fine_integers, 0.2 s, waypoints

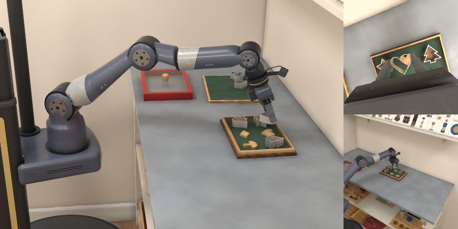R 661 -393 78, 36 -10 -93, -26 -96 0, 54. Base. Camera -252 -1839 856, 33 84 -42, 93 -36 1
66068,-39276,7794,30083,-4040,5818,5386,0,0,0

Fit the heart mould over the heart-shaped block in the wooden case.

65786,-40582,5573,30126,-3688,5724,4406,39,16,-1
